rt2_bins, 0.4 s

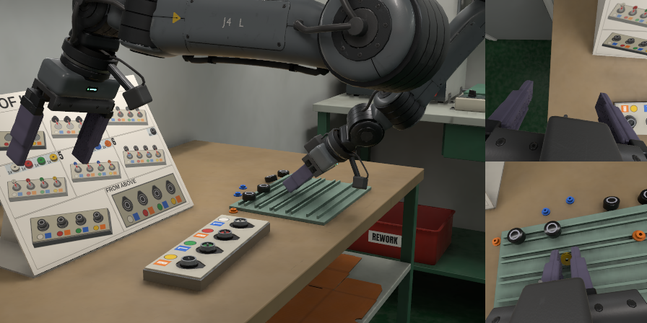R 266 -334 37, 74 0 -67, 0 -100 0, 17. L 326 295 228, 42 11 -90, -12 -98 -18, 94. Base. Camera -308 916 430, 47 -85 -24, -87 -49 0

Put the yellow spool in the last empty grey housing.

0 80 136 164 129 209 128 255 128 128 128 128 128 128 0 128 128 128
